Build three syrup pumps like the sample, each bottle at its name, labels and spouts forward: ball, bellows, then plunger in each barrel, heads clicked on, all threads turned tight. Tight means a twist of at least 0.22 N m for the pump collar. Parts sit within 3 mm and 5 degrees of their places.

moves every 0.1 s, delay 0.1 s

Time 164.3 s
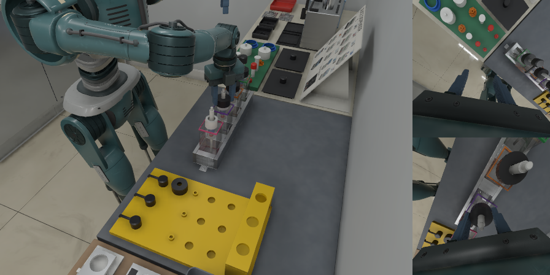C543 R517648452500600500595500532046e488570386 L521610545500600500509500400056e470577596

R500500500500505500500
hold
R500500500500496500500
R500500500500478500500
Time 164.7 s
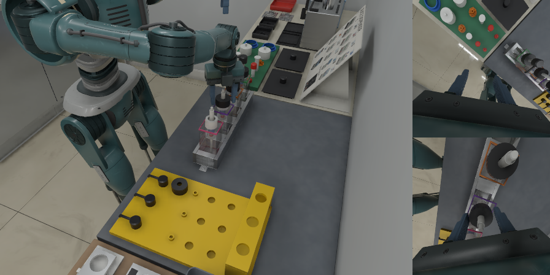C543 R517648452500600500598500518056e488571386 L521610545500600500509500400056e470577596

R500500500500458500500
R500500500500449500500
R500500500500447500500e500496502
R500500500500448500500
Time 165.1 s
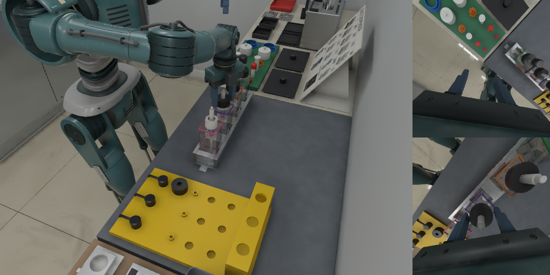C543 R517648452500600500582500558056e488571386 L521610545500600500509500400056e470577596

R500500500500448500500
R500500500500448500500
R500500500500448500500
R500500500500448500500
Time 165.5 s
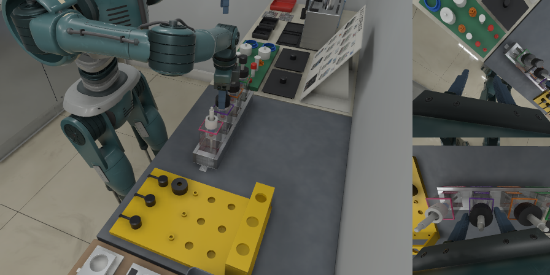C543 R517648452500600500505500600056e488570386 L521610545500600500509500400056e470577596

R500500500500447500500
R500500500500447500500
R500500500500447500500
R500500500500448501500
